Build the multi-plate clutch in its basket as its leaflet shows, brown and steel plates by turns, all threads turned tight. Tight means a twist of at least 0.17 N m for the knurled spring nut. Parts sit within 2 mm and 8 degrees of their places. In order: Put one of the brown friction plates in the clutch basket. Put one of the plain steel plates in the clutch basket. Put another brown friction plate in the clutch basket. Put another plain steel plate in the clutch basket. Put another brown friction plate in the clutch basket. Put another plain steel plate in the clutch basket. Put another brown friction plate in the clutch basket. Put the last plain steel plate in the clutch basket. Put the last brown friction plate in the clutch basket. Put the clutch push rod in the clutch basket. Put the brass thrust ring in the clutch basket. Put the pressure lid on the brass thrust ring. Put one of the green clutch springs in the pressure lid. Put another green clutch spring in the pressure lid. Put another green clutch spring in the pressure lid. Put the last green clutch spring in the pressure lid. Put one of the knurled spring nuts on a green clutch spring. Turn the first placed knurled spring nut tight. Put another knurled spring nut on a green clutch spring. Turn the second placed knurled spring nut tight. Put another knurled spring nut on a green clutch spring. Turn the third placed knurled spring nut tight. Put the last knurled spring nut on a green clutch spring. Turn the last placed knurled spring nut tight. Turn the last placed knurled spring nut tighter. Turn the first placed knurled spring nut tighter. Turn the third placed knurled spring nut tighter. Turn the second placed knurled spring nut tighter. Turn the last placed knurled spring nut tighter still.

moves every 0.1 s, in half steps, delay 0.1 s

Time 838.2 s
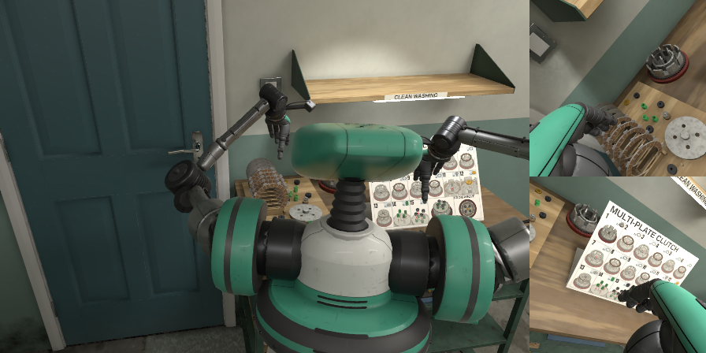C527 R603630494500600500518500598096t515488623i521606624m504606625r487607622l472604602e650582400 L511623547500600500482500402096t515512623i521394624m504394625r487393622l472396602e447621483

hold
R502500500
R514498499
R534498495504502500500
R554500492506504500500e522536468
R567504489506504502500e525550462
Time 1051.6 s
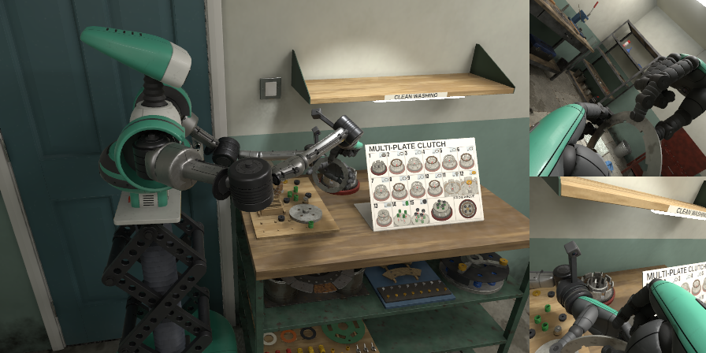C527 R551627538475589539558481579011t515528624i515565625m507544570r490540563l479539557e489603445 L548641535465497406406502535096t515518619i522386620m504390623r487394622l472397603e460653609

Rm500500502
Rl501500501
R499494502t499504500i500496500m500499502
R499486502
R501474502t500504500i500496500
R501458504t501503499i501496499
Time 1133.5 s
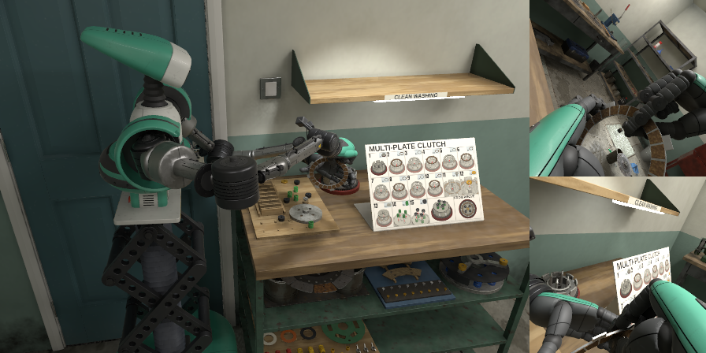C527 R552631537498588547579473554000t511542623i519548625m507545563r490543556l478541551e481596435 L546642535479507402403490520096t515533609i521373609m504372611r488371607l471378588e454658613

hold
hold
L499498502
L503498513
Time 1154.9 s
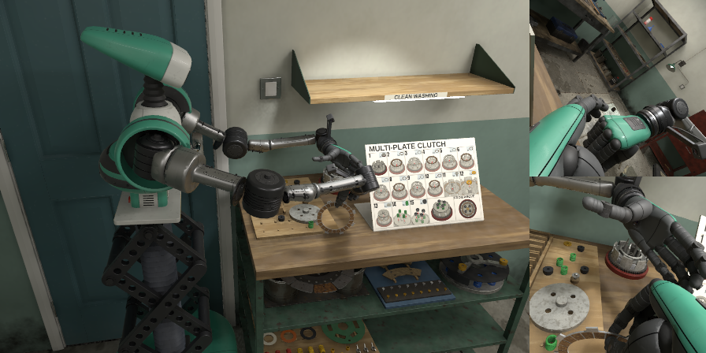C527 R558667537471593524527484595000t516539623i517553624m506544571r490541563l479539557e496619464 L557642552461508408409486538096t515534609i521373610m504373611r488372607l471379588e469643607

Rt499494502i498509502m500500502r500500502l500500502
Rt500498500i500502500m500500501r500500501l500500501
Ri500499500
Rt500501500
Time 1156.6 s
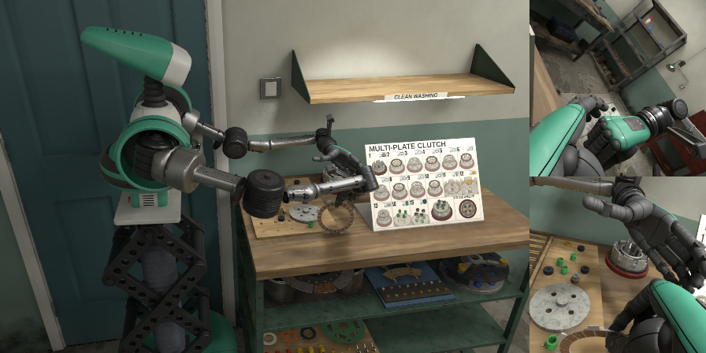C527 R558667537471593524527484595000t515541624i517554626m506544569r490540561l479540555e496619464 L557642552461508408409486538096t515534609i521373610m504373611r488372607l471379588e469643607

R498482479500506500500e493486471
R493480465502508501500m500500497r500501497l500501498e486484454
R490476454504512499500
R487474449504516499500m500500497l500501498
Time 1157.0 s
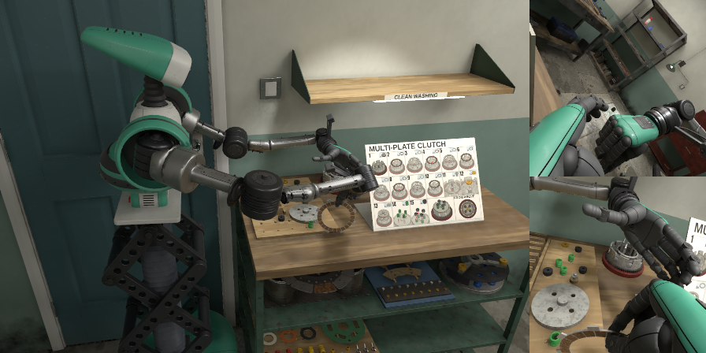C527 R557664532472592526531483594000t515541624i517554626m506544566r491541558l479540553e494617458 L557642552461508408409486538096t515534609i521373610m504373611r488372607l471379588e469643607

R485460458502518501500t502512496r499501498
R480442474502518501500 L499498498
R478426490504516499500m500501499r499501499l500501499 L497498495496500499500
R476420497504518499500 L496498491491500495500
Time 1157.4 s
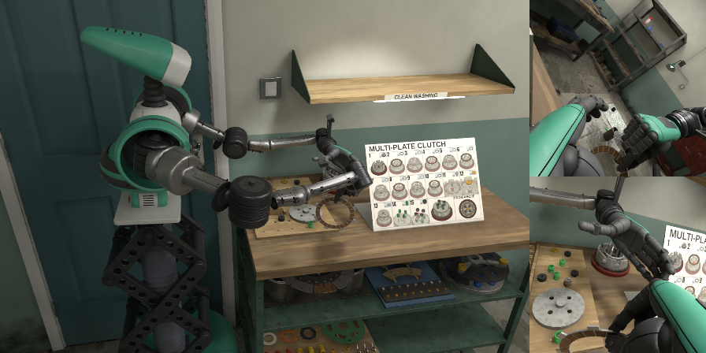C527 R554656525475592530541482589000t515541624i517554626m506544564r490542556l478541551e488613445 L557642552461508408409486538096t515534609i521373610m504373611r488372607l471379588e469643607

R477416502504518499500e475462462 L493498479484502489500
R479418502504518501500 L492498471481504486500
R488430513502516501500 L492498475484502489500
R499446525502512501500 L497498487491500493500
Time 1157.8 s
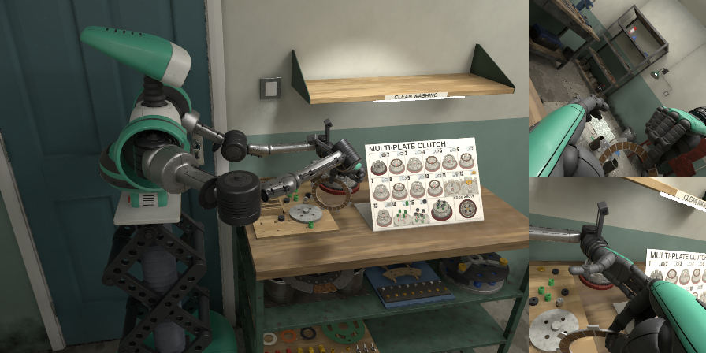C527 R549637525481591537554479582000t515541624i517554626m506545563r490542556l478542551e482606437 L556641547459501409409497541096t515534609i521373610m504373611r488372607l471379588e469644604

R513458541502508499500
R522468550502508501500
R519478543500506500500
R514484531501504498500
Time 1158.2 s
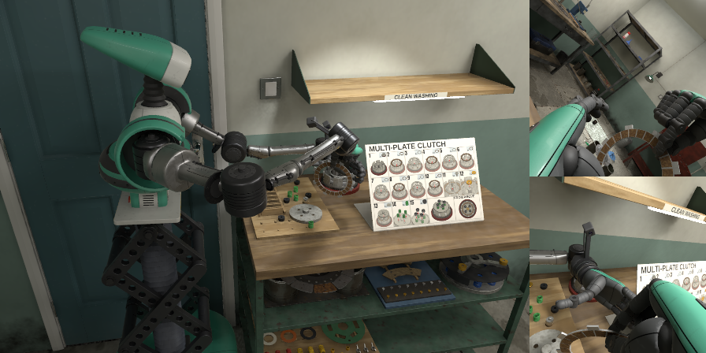C527 R552629534483591539559478578000t515541624i517554626m506545563r490542556l478542551e485603440 L556641546460499409409500540096t515534609i521373610m504373611r488372607l471379588e469645602

R506490514
hold
R500498500500502500500
R500500500
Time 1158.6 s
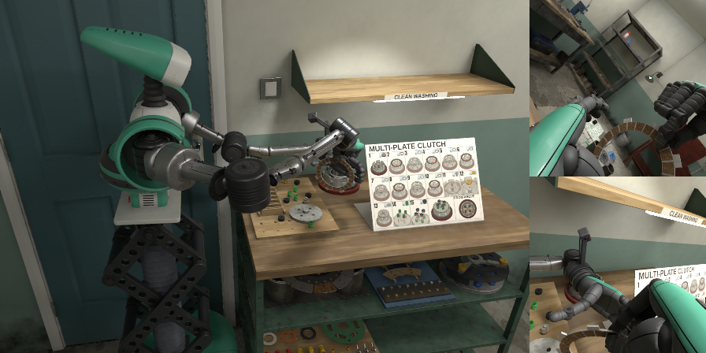C527 R553628537484591539560477577000t515541624i517554626m506545563r490542556l478542551e487602443 L555641546460499409409500540096t515534609i521373610m504373611r488372607l471379588e469645602

hold
L499498498
L493498488500498500500
L484500475502496499500
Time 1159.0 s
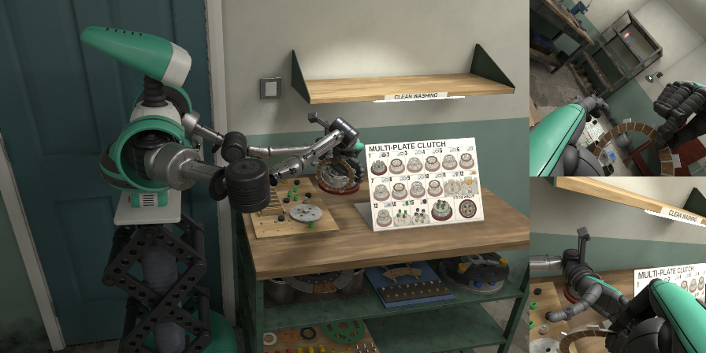C527 R553628537484591539560477577000t515541624i517554626m506545563r490542556l478542551e487602443 L555641546460499408408500540096t515534609i521373610m504373611r488372607l471379588e469645602

L479504465502496499500
L478502461
Rt503511496r500501500 L481502464500498500500
L487500472
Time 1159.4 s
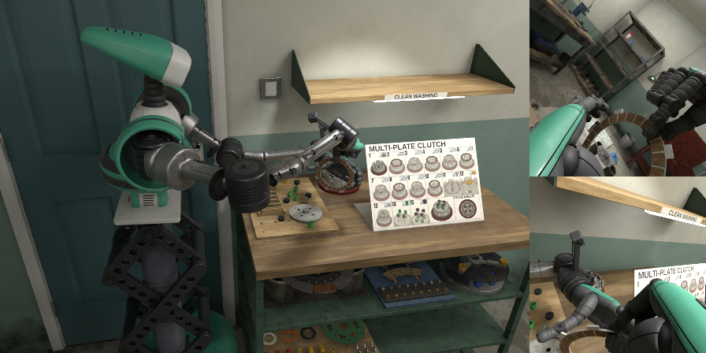C527 R553628537484591539560477577000t515541624i517554626m506545563r490542556l478542551e487602443 L551642539462501408408500538096t515534609i521373610m504373611r488372607l471379588e464651601

L492502483
hold
hold
hold
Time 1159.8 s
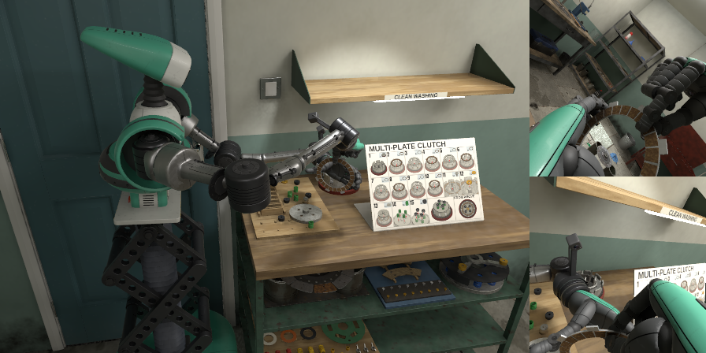C527 R553628537484591539560477577000t515541624i517554626m506545563r490543556l478542551e487602443 L550642536462501407407500538096t515534609i521373610m504373611r488372607l471379588e463653599

L500498500t500493505i500506505m500505505r500506505l501506506
Lt500489509i500511509m500511509r500511509l501511510
Lt501491508i500512509m500513509r500512509l501510509
Lt500501499i500501500m500500499r500502501l500501500
Lt500501498i500499498m500496496r501502501l500496497
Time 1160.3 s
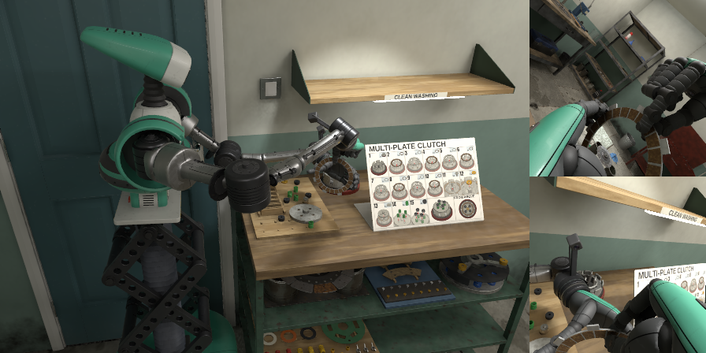C527 R553628537484591539560477577000t516541624i517554626m506545563r490543556l478542551e487602443 L550642536462501407407500538096t515527616i521381617m504383619r487380615l472390598e463653599

Lt499499499
Lt500495502i500503502m500502501r501502501l499500500
Lr501503501l500501501
Lt500497502i500504502m500503502l500502502
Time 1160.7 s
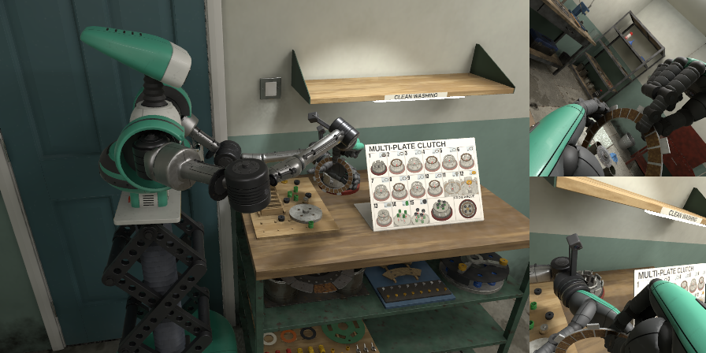C527 R553628537484591539560477577000t516541624i517554626m506545563r490543556l478542551e487602443 L550642536462501407407500538096t515526615i521381616m504380616r487380615l472387596e463653599

Lt500497502i500504502m500503502l500502502
hold
Lt500496502l500502501
Li500504502m500502501l500501501
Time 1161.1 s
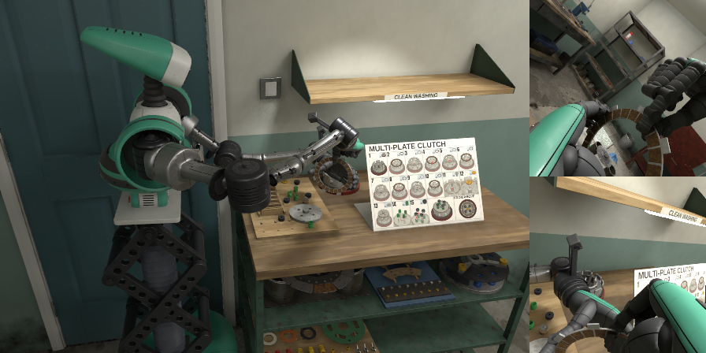C527 R553628537484591539560477577000t516541624i517554626m506545563r490543556l478542551e487602443 L550642536462501407407500538096t515524616i521383617m504384619r487381615l472391599e463653599

hold
Li500505503l499500500
Lm500501502r501503501l500501500
Lt499498501
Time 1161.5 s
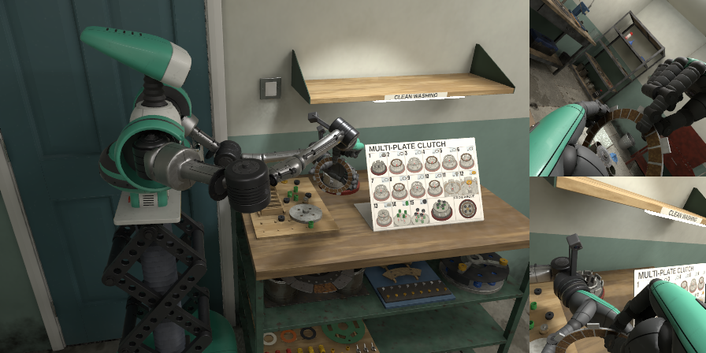C527 R553628537484591539560477577000t516541624i517554626m506545563r490543556l478542551e487602443 L550642536462501407407500538096t515521617i521384618m504386620r487382615l472392600e463653599

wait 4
Lt500499500m500501499
hold
hold
hold
Lt499498501i500507503m500500501r500503501
Lm500501501
hold
Lr501503501
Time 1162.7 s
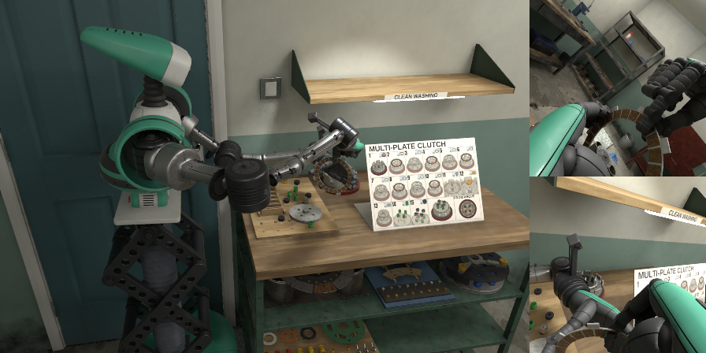C527 R553628537484591539560477577000t516541624i517554626m506545563r490543556l478542551e487602443 L550642536462501407407500538096t515521618i521384618m504387621r487382615l472393600e463653599

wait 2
Rt501506498i501493498
Rt500501500i500499500
Rt500499500i500501500
Rt500498500i500501500
Ri500502499
Rt500498500i500503500
Rt500495500i499506500m500498503r500499502l500498503
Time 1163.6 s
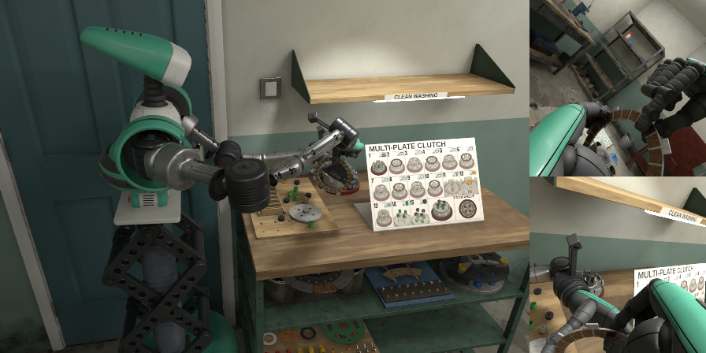C527 R553628537484591539560477577000t516538625i517556625m506545563r490543556l478542551e487602443 L550642536462501407407500538096t515521618i521384619m504388621r487383615l472393600e463653599

Rt499494500m500498504r500498506l500499503
Rm500499507r500500505l501498505
Rt499499500i499501500m500500506r500499503l501500503 Li499505502r501503502
Rr500500502l500500503
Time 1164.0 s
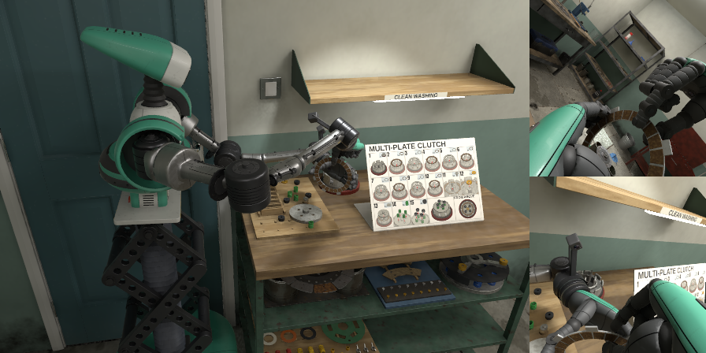C527 R553628537484591539560477577005t515532625i516561626m506543569r490542561l478540555e487602443 L550642536462501407407500538096t515521618i521385619m504388621r487383615l472393600e463653599

Rm500500502r500500502l500500502
Rm500500502r500500502 Lr501505502
Rm500500502r500500502l500500501
Rr500500502l500500501
R500492500
R500482500r500499501
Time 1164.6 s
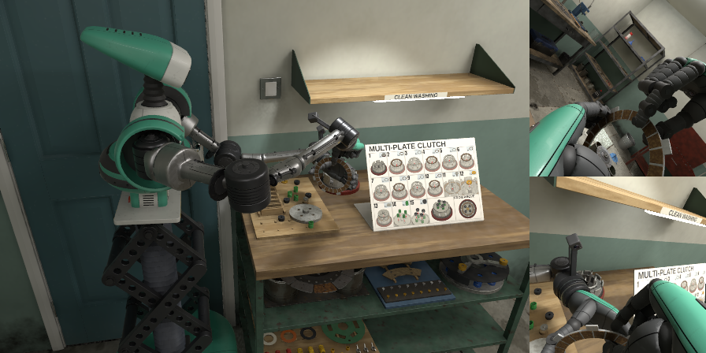C527 R553628537484591539560477577004t515532625i516561626m507543573r490541565l478540558e487602443 L550642536462501407407500538096t516521618i521385619m504388622r487383616l472393600e463653599

R501468496r500499501l501499501
R500456492498504499500e497472497
R490460475491514495500e480466476 L501500504
R474482451481528493500 L506498514e506492510
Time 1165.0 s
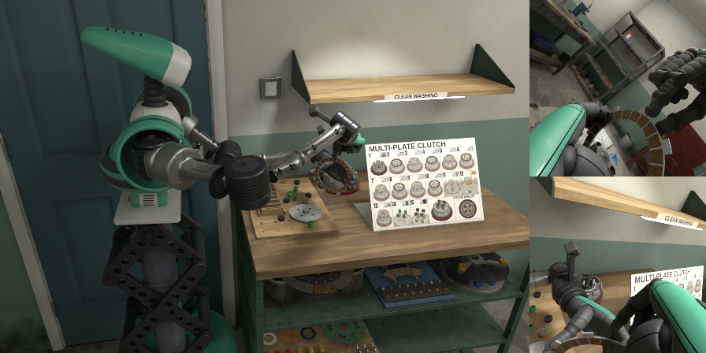C527 R554622536485591539561478576004t515532625i516561626m507543574r490540566l479539559e487599443 L550642536462501407407500538096t516521618i521385619m504388622r487383616l472393600e463653599

R460508429474542489500 L512498530e512482516
R451526414471550486500 L520498547
R450536411469552485500 L526506557504500499500
R453536416470550488500 L529510560510498501500
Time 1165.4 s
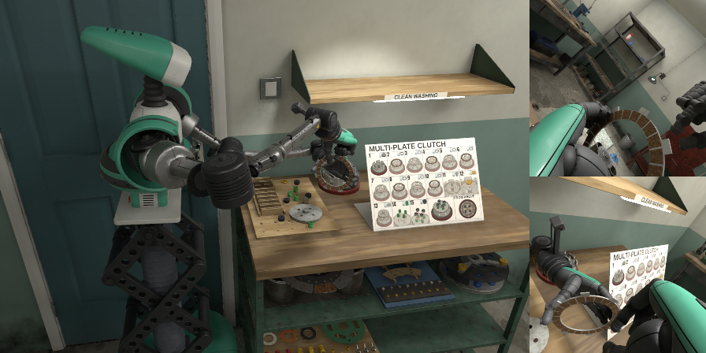C527 R547623522501597525578484560004t515532625i516561626m507543574r490540566l479539559e476593430 L553642542462501407407500538096t516521618i521385619m504388622r487383616l472393600e465650602

R464528434475542491500 L525522551524496504500
R478518459483526493500 L519540534542492507500
R489508480490514497500 L513554520556490509500
R496504493 L509560513563488511500
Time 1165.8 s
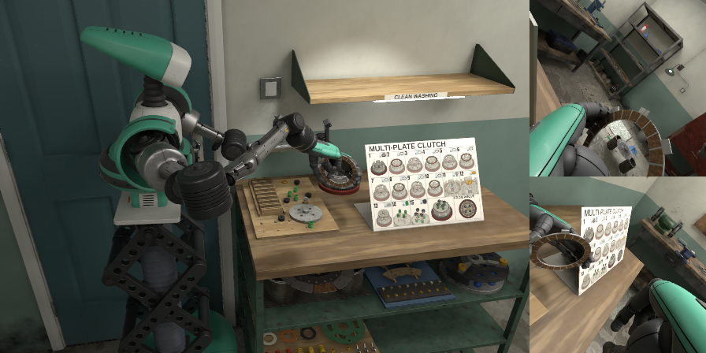C527 R540629508513599507591485538004t515532625i516561626m507543574r490540566l479539559e466594423 L558648552465515408406491534096t516521618i521385619m504388622r487383616l472393600e468644607

L506562508567486512500
L507564504570486511500
L509562507568488510500
L510560509568486510500
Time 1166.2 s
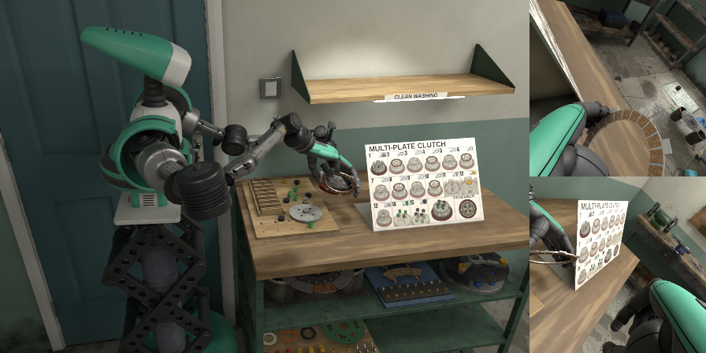C527 R539630507513599505592486535004t515532625i516561626m507543574r490540566l479539559e466594423 L560662554470554421406470516096t516521618i521385619m504388622r487383616l472393600e469641612

L513544522565484504500
L517522544564480495500
L521498568562476486500
L525482582560474477500e504472530
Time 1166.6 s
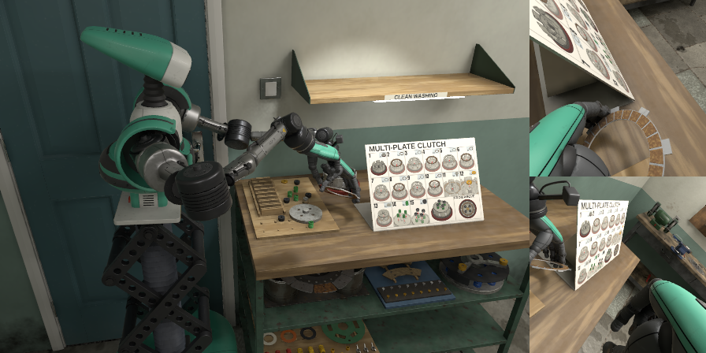C527 R539630507513599505592486536004t515532625i516561626m507543574r490540566l479539559e466594423 L563673561476583451407466489096t516521618i521385619m504388622r487383616l472393600e472635612

L528476587559474475500
L526476586556476476500
L522480570547480480500t498497501
L517484550535484485500
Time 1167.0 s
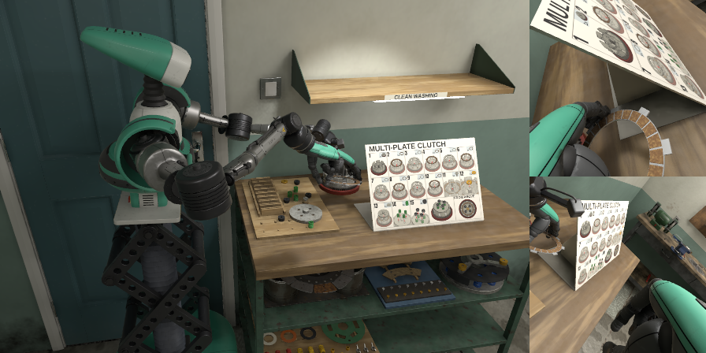C527 R539630507513599505592486536004t515532625i516561626m507543574r490540566l479539559e466594423 L569670580497599487408492461096t516521618i521385619m504388622r487383616l472393600e473630617

L510492530521490491500
L503496513
hold
hold
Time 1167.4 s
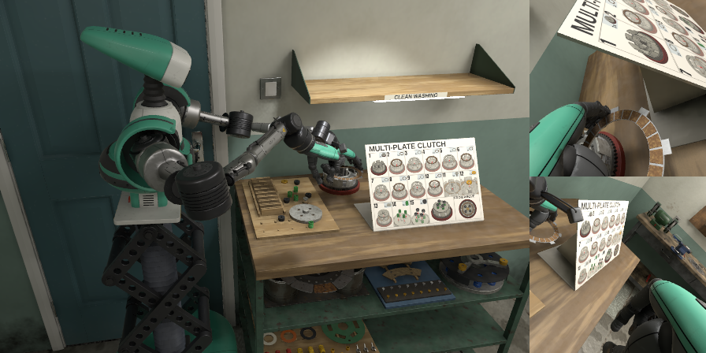C527 R539630507513599505592486536004t515532625i516561626m507543574r490540566l479539559e466594423 L572668588505600505411506454096t515521618i521385619m504388622r487383616l472393600e474629617

hold
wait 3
L499500498
hold
hold
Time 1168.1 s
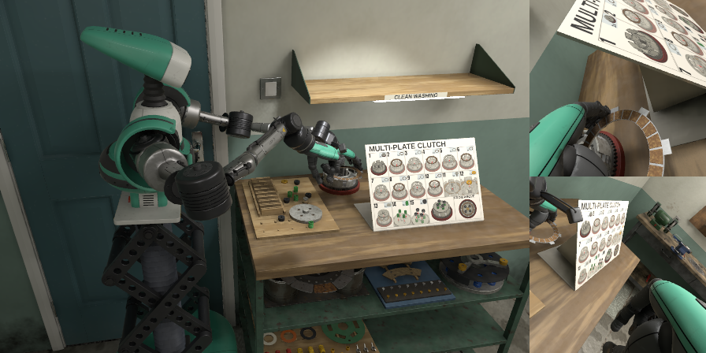C527 R539630507513599505592486536004t515532625i516561626m507543574r490540566l479539559e466594423 L572668588505600504411506454096t515521618i521385619m504388622r487383616l472393600e474629617

hold
L500498500e499506496
Le496524484
Le492538475
Le490544468
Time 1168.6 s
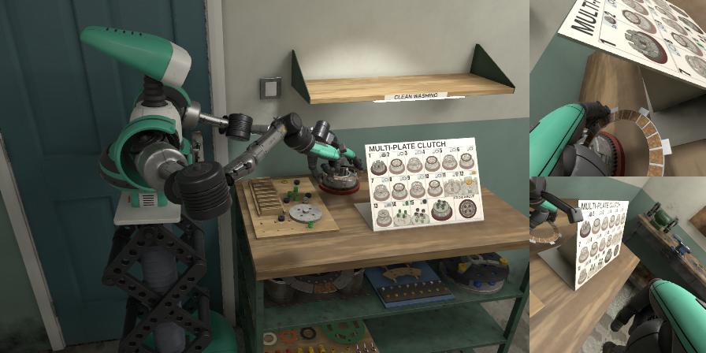C527 R539630507513599505592486536004t515532625i516561626m507543574r490540566l479539559e466594423 L572668587505600504411506454096t515521618i521385619m504388622r487383616l472393600e473631616

Le489542464
Le490538460
Le490534456
Le490530454
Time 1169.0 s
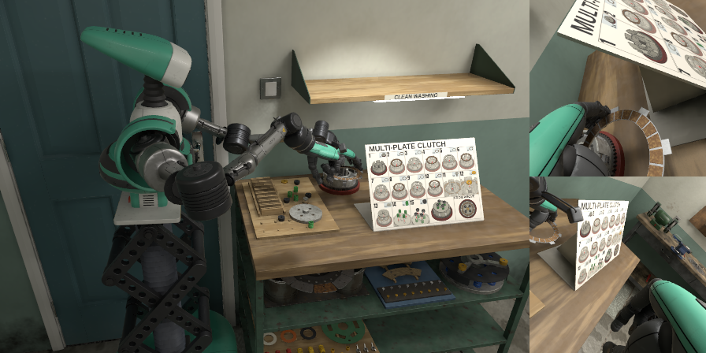C527 R539630507513599505592486536004t515532625i516561626m507543574r490540566l479539559e466594423 L572668588504600504411506454096t515521618i521385619m504388622r487383616l472393600e471639609

Le490526454
hold
hold
L499498502
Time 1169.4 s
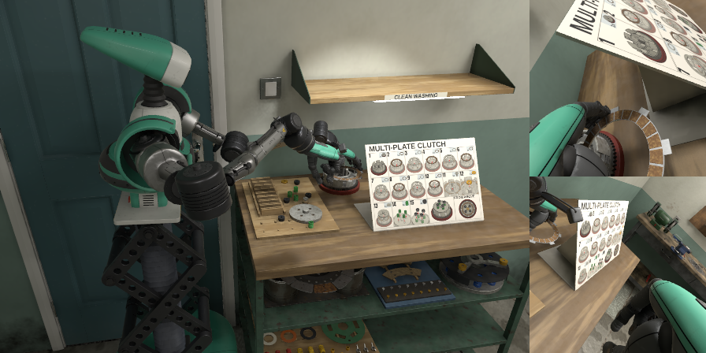C527 R539630507513599505592486536004t515532625i516561626m507543574r490540566l479539559e466594423 L572668587504600504411506454096t515521618i521385619m504388622r487383616l472393600e469644600

hold
hold
L501500513
L502500530e500496523
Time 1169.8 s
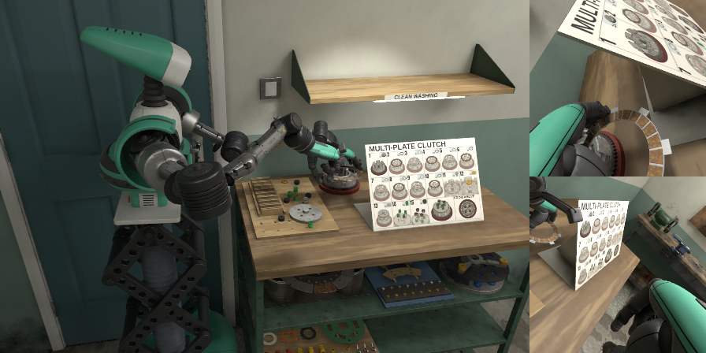C527 R539630507513599505592486536004t515532625i516561626m507543574r490540566l479539559e466594423 L572668588505600505411506454096t515521618i521385619m504388622r487383616l472393600e469644600

L504500553e498494537
L507500572
L507500585
L506498589
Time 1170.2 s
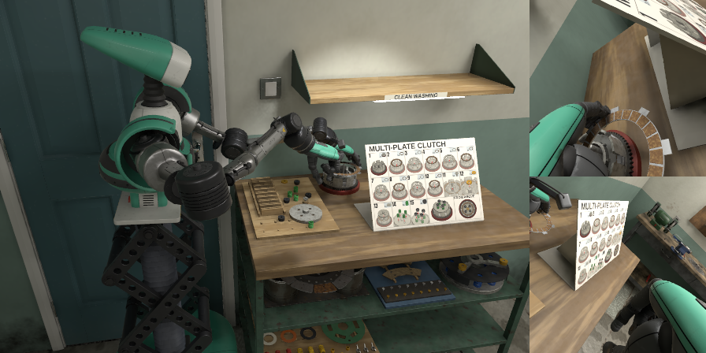C527 R539630507513599505592486536004t515532625i516561626m507543574r490540566l479539559e466594423 L573668600504600505411506454096t515521618i521385619m504388622r487383616l472393600e469644606

L506498591
L506500589
L508504583
L506508574
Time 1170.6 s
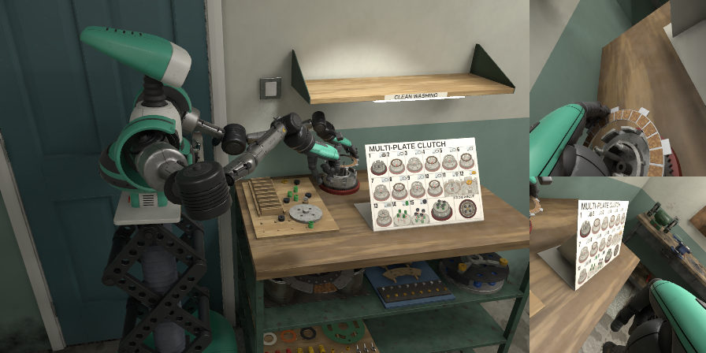C527 R539630507513599505592486536004t515532625i516561626m507543574r490540566l479539559e466594423 L575668619504600504411506454096t515521618i521385619m504388622r487383616l472393600e468642614

L503520555
L502530532
L501540513
L501542504
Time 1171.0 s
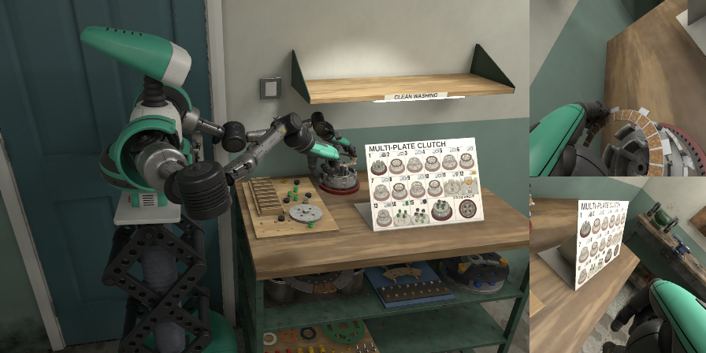C527 R539630507513599505592486536004t515532625i516561626m507543574r490540566l479539559e466594423 L575673629505600504411506454096t515521618i521385619m504388622r487383616l472393600e467641617

L500534500
L498522499
hold
L500502500
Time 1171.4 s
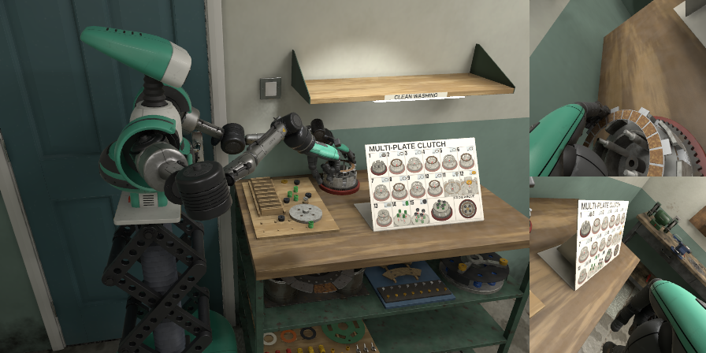C527 R539630507513599505592486536004t515532625i516561626m507543574r490540566l479539559e466594423 L575680629504600504411506454096t515521618i521385619m504388622r487383616l472393600e466642617

hold
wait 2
Li500504502
hold
L500496500
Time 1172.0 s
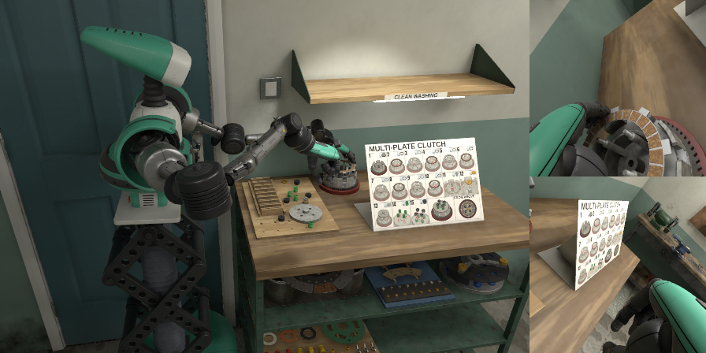C527 R539630507513599505592486536004t515532625i516561626m507543574r490540566l479539559e466594423 L576680629505600505411506454096t515521618i521384619m504388622r487383616l472393600e466642617

hold
L500498500
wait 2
L500502500
L501504498
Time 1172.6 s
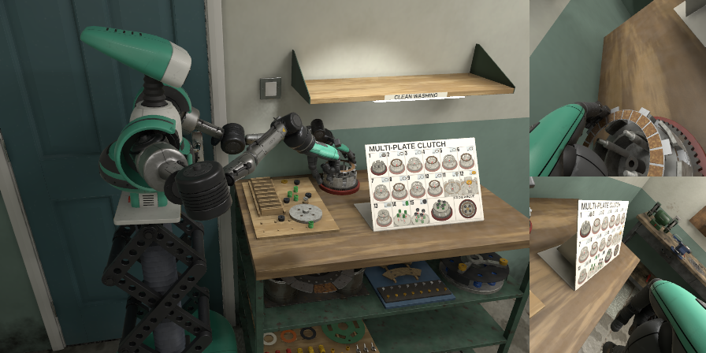C527 R539630507513599505592486536004t515532625i516561626m507543574r490540566l479539559e466594423 L576679629505600504411506454096t515521618i521384619m504388622r487383616l472393600e467642617

L501504498
L501504498502498501500
L501502498
hold
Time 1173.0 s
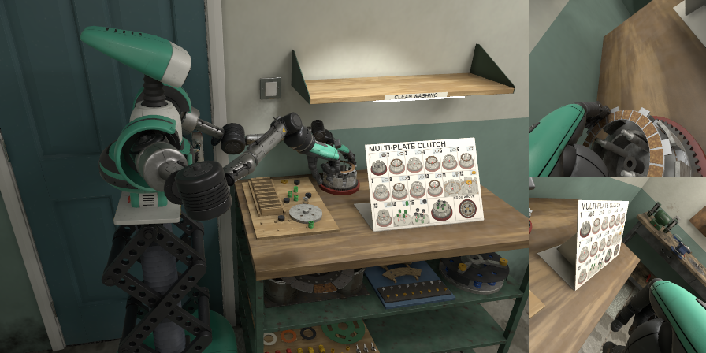C527 R539630507513599505592486536004t515532625i516561626m507543574r490540566l479539559e466594423 L576680629505600505412506454096t515521618i521384619m504388622r487383616l472393600e467642616

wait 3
L500502500
hold
hold
L502502501498500499500t502498501i499503501r501503501
Lt500499500i500501500r500501500
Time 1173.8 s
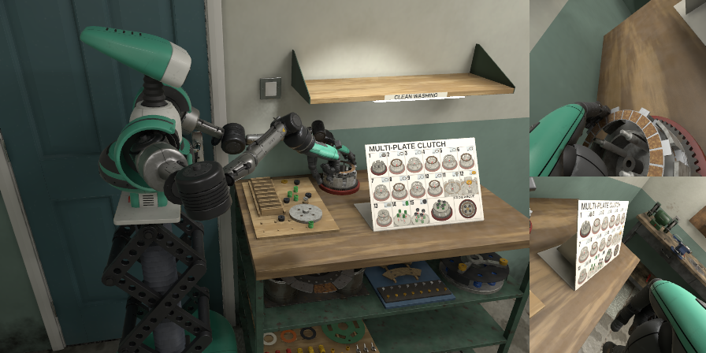C527 R539630507513599505592486536004t515532625i516561626m507543574r490540566l479539559e466594423 L576681628504600505412506454096t515521618i521384619m504388622r487383616l472393600e467642616

Lt500501500i500499500m500499500r500499500
L500504500t499501499i500499499m500498499r500499499l500498499
Lt500503498i500499499m500498498r500499499l500497498
Lt500503498i500498498m500497497r500498498l500497498
